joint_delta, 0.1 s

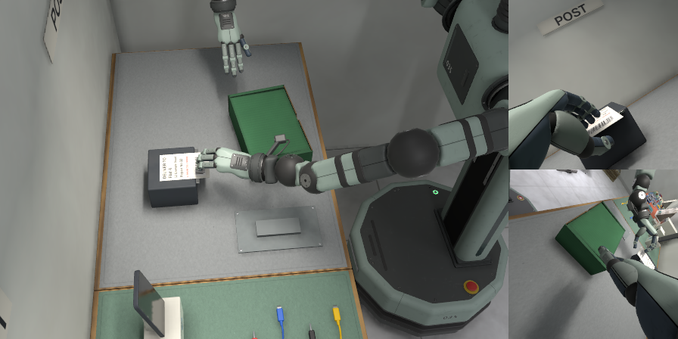R joints 106 16 23 27 -9 -86 -93, 632 -242 918, 0 -17 -99, -8 98 -17, 24, tips 47 87 63, 22 118 84, 3 128 86, -15 121 82. L joints 106 22 31 79 -22 29 -35, 713 98 884, 55 -44 -71, -79 1 -62, 32, tips 13 -17 104, 18 -61 105, 3 -61 105, -10 -62 103. Torso joints 641. Base. Camera 717 939 1935, -8 -61 -79, -99 12 1

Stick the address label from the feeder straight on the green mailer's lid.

R499500500499500500500501t500500500i500502497m500499500r500500500 L481486505452506478514495t500496500i500503500m500503500r500504500 B500500500
